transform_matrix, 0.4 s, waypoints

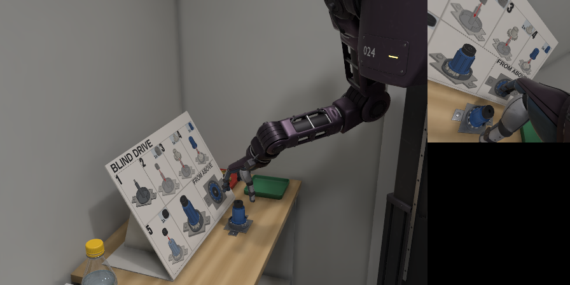R 240 -347 99, 0 0 -100, 39 -92 0, 78, tips 13 -5 104, 20 86 105, 6 84 106, -9 35 51, -18 33 46. Base. Camera 728 666 674, -36 -86 -36, -92 39 -2
matrix: 0.921 0.388 0.004 0.240 0.388 -0.921 -0.002 -0.347 0.002 0.003 -1.000 0.099; gripper: 0.078; thumb: 0.013 -0.005 0.104; index: 0.020 0.086 0.105; middle: 0.006 0.084 0.106; ring: -0.009 0.035 0.051; little: -0.018 0.033 0.046
base: 0.000 0.000 0.000

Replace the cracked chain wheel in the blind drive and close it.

matrix: 0.833 0.554 -0.001 0.244 0.554 -0.833 0.001 -0.322 0.000 -0.001 -1.000 0.146; gripper: 0.081; thumb: 0.013 -0.011 0.104; index: 0.020 0.089 0.104; middle: 0.005 0.090 0.105; ring: -0.009 0.033 0.055; little: -0.017 0.032 0.049
